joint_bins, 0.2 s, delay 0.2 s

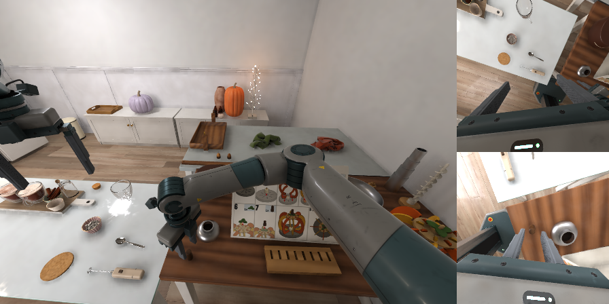R joints 84 -6 -97 105 -97 85 45, 398 164 70, 0 0 -100, 92 -39 0, 44. L joints 137 78 -109 117 111 -109 70, 419 473 351, 0 0 -100, 48 -88 0, 128. Torso joints 745. Base. Camera 143 10 639, 82 6 -57, 8 -100 0

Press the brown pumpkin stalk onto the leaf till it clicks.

124 127 124 126 124 125 126 87 128 128 128 128 128 128 128 255 128 128 128 128
